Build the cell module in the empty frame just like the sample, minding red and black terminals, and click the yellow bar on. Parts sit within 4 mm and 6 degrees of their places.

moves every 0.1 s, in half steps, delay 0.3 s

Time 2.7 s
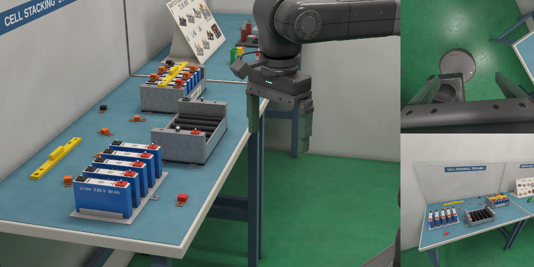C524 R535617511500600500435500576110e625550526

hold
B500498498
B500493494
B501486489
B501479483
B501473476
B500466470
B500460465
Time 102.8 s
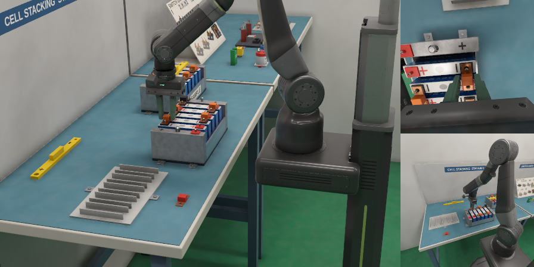C524 R473682698500600500404500528034e535556687

R501470497
R505460485
R508462466500500500509
R513478434
R516496404
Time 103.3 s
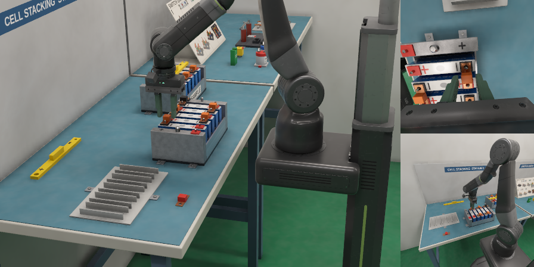C524 R472679698500600500404500529034e538555688

R520512387500502500500
R520522383
R519530381
R519534381
R520536383
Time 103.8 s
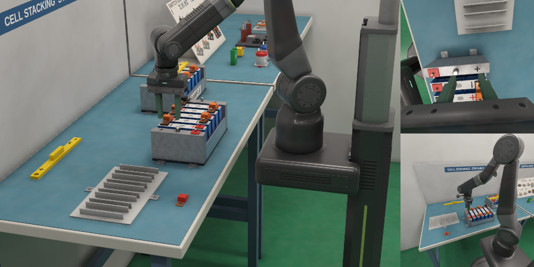C524 R476676675500600501404500529043e543554680

R520538383
R521542385
R519542386
R518542393
R517542406
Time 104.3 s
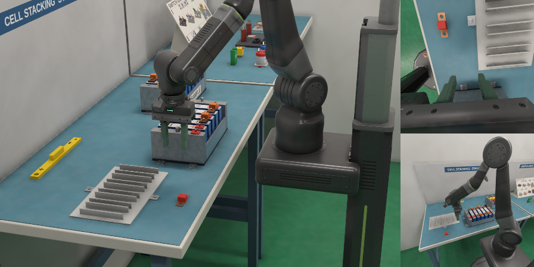C524 R481685644500600501404500529043e539558664

R511538434497502499500
R507528465
R503514488
R501504497
hold
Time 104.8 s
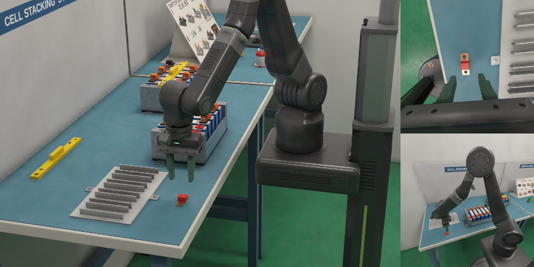C524 R485696620500600501405500530043e535565649

hold
R500510500
R498522501
R498536501500502500500
R501542502
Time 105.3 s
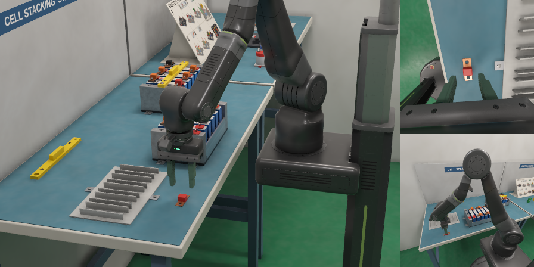C524 R485698619500600500405500530043e534566648

R503536503
R501524502
R501512502
hold
hold
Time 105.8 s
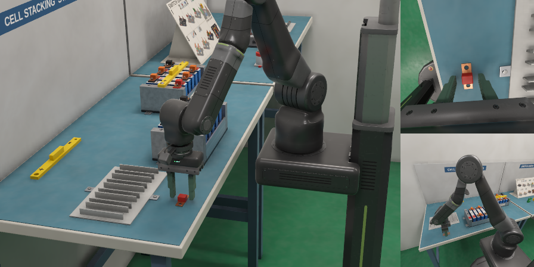C524 R485707619501600500405500531043e529570643

hold
hold
R501498502500500500460
R501498502500500500460
R501500502498500501460
hold
R501498502500500500461
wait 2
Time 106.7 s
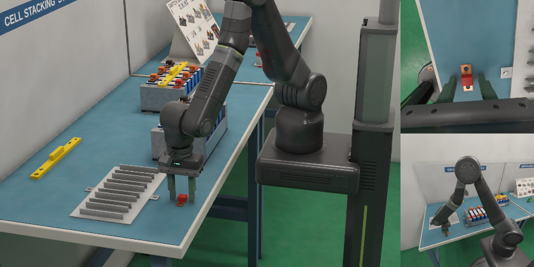C524 R485708619500600500405500531028e529571643

hold
R503490501
R503474501
R501450502
R501424502
R504418514
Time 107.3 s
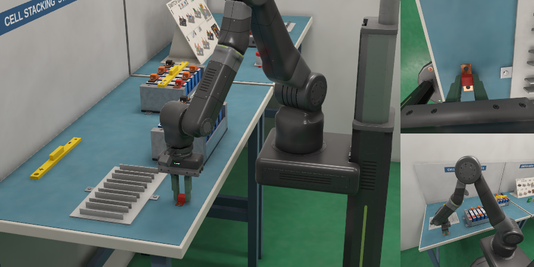C524 R485706619500600500405500531021e530569645

R506434534
R510452565
R517456597
R523456616500498500500
R523456623
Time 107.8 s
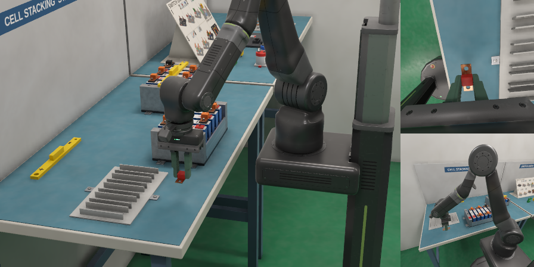C524 R486690622500600500405500531021e538562654

R522460623503498501500
R522462625
R522466623502498499500
R522474619
R517486597
